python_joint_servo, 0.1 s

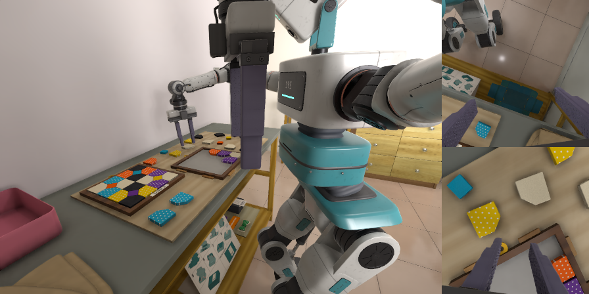R joints 106 47 -115 81 -76 85 97, 507 -329 876, -9 -3 -99, -91 -40 10, 46. L joints 122 67 -83 118 120 -115 59, 321 300 1081, 0 0 -100, 0 100 0, 128. Torso joints 306. Base. Camera 361 590 1180, -2 -94 -34, -100 3 -4
right.servo_j([1.853, 0.821, -2.002, 1.421, -1.325, 1.483, 1.691])
right.gripper.move(0.046)
left.servo_j([2.132, 1.173, -1.457, 2.063, 2.097, -2.000, 1.022])
left.gripper.move(0.128)
torso.move(0.306)
base.move(0.000, 0.000, 0.000)

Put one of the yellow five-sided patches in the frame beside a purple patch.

right.servo_j([1.813, 0.751, -1.997, 1.250, -1.275, 1.494, 1.920])
